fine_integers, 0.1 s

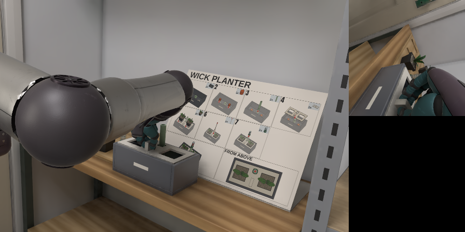R 453 -222 101, 51 -3 -86, 21 97 9, 7, tips 15 34 124, 22 56 125, 5 56 125, -13 53 122, -27 53 109. Base. Camera -313 -588 410, 90 35 -26, 38 -92 7
45347,-22159,10071,3092,25851,401,656,1540,3435,12392,2154,5568,12526,481,5615,12509,-1259,5264,12168,-2718,5331,10930,0,0,0

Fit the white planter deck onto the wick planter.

45316,-22193,9325,3093,25834,389,0,1581,5451,11611,1989,4354,12055,448,4816,12116,-1254,5236,12170,-2703,5397,10929,-14,-5,0
